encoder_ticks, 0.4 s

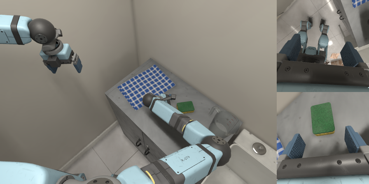R joints 43 55 -73 95 -164 103 127, 538 -527 969, 12 -81 -58, -99 -14 -1, 94. L joints 125 6 -112 94 126 -73 76, 507 -61 1355, 0 0 -100, 0 -100 0, 94. Torso joints 484. Camera 78 -403 1839, 54 9 -84, 4 -100 -8
2532,2676,1215,3132,186,3215,3488,94,3474,2114,770,3120,3477,1221,2909,94,484

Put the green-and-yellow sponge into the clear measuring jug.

2566,2683,1147,3087,207,3160,3514,87,3474,2114,769,3120,3476,1222,2910,94,484
